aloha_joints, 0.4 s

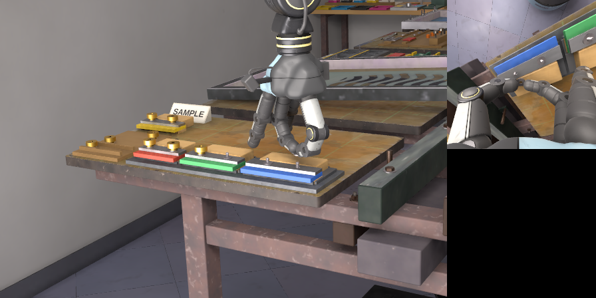R joints 16 37 10 107 -11 37 -101, 696 -94 51, 1 -1 -100, -21 98 -1, 9, tips 0 -18 158, 30 110 169, 0 14 160, -30 105 170. Torso joints 588. Base. Camera 295 -1281 431, 21 94 -28, 97 -24 -6
[0.281, 0.647, 0.178, 1.865, -0.191, 0.640, -1.769, 0.06, 0.000, -0.018, 0.158, 0.030, 0.110, 0.169, 0.000, 0.014, 0.160, -0.030, 0.105, 0.170, 0.588, 0.000, 0.000, 0.000]

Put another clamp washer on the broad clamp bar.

[0.301, 0.649, 0.177, 1.875, -0.194, 0.628, -1.785, 0.00, 0.000, -0.016, 0.157, 0.030, 0.114, 0.166, 0.000, 0.009, 0.158, -0.030, 0.105, 0.171, 0.589, 0.000, 0.000, 0.000]
